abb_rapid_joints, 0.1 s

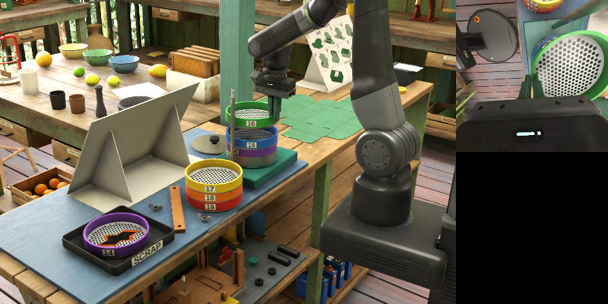R joints 10 22 101 0 57 84, 435 -130 204, -1 0 -100, 100 -7 -1, 4. Torso joints 528. Camera -261 1218 796, 49 -77 -42, -84 -54 0
MoveAbsJ [9.6,22.2,100.7,-0.2,57.4,84.4], vmax, fine, tool0;
g_MoveTo 4.4;
Set_torso [527.8];

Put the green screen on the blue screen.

MoveAbsJ [9.6,23.3,101.8,-0.2,55.0,84.4], vmax, fine, tool0;
g_MoveTo 0.3;
